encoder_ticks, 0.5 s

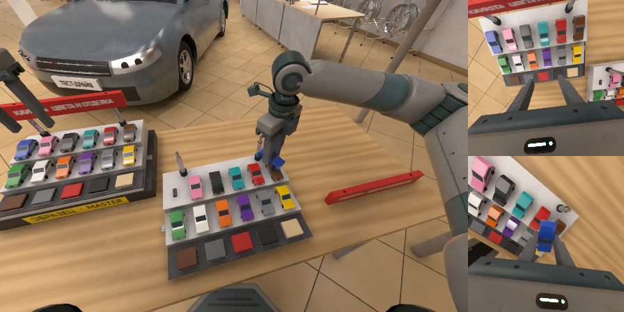R joints 87 33 -79 118 92 -99 41, 513 -115 171, 0 -1 -100, 69 -72 0, 37. L joints 98 73 -72 101 98 -114 45, 504 519 304, 0 0 -100, 26 -97 0, 64. Torso joints 673. Base. Head 0 48. Camera 134 2 597, 67 0 -75, 0 -100 0
3041,2419,1145,3388,3095,917,2517,37,3166,2883,1227,3201,3159,745,2560,64,673,0,0,2048,2048,2594

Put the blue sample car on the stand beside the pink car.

3104,2156,1147,3288,3143,916,2872,27,3170,2881,1229,3199,3161,739,2561,64,669,0,0,2048,2046,2594
